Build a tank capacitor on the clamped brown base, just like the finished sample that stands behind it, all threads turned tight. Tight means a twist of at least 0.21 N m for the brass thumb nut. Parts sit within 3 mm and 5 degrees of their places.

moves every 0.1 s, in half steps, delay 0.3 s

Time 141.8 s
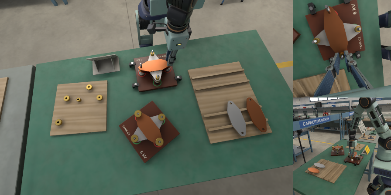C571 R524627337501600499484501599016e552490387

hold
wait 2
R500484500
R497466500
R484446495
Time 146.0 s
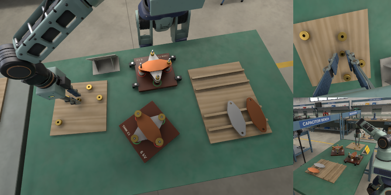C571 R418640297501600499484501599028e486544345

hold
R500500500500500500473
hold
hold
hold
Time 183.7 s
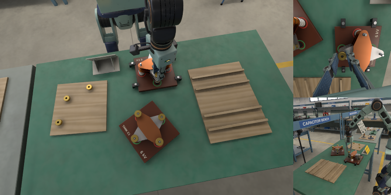C571 R511623319501600500480501598027e500498387

R498500497498618501500
R498500497498618501500
R498500497500608500500
R498500497498568501500
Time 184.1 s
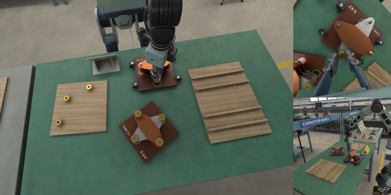C571 R511623319501600500563500577027e508501390

hold
R496500495500504500500
hold
hold
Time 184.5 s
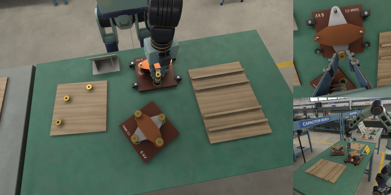C571 R511623319501600499597500526027e513504392

R498500497498498501510
hold
hold
hold
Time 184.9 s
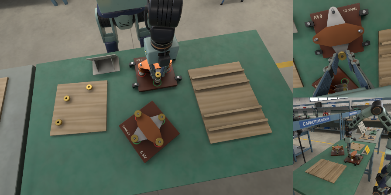C571 R511623319501600500597499524027e513504392

R500502500500492500500
R500502500500450500500
R500500500501406502500
R500500503501388502500
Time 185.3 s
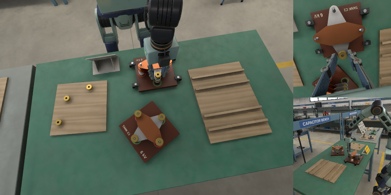C571 R511623318500600499597500525037e513504392

R503500500500384500500
R500500500502384499500
R500500500500382500500
R502500499500382500500
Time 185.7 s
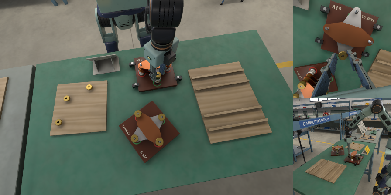C571 R511623318500600499567501574037e508501390

R501500502501384502500
R500500500501384502500
R500500500500384500500
R500500500502386499500
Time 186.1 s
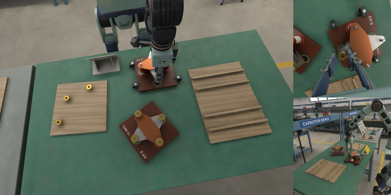C571 R511623318500600499474501597037e498498386

R500500500502386499500
R500500500500382500500e474498489
R500500500500384500500
R500500500501386502500
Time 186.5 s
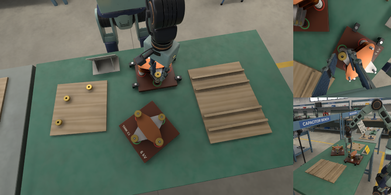C571 R511623318500600499409500541037e491496383

R500500500501386502500
R500500500500384500500
R500500500500382500500
R498500501500382500500
